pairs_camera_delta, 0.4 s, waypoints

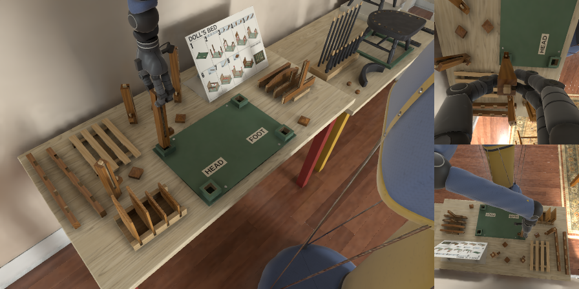R -194 -158 970, -2 64 77, 68 57 -46, 26, tips 0 -25 176, 15 24 178, -15 24 178. Base. Camera 1694, 2 -64 -77

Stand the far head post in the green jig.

position x=+2 y=+8 z=+6 grip=-15 thumb thumb_x=+0 thumb_y=+21 thumb_z=-9 index index_x=+0 index_y=-18 index_z=-6 middle middle_x=+0 middle_y=-17 middle_z=-6 | base forward=+0 left=+0 turn_left=+0.0
